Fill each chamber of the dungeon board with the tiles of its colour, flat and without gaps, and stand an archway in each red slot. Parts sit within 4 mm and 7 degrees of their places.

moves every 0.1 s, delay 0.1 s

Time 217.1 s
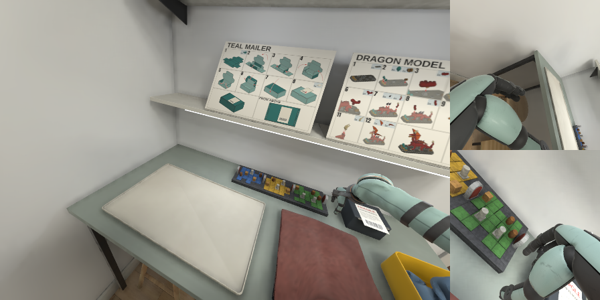C529 R623608354502600500540499592034t513507604i512572605m505537562e630560261 L430603198560485579566453441080t513510603i518411604m503410605e485586122 E467518

done
